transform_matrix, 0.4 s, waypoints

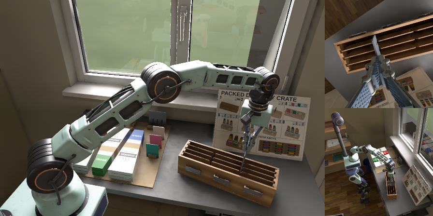R 395 -552 220, 0 0 -100, 27 96 0, 2. Base. Camera -342 -384 846, 82 18 -55, 21 -98 -1
matrix: -0.964 0.266 -0.004 0.395 0.266 0.964 0.005 -0.552 0.005 0.004 -1.000 0.220; gripper: 0.002
base: 0.000 0.000 0.000

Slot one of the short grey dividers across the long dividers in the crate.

matrix: -0.964 0.266 -0.004 0.396 0.266 0.964 0.005 -0.551 0.005 0.004 -1.000 0.188; gripper: 0.000
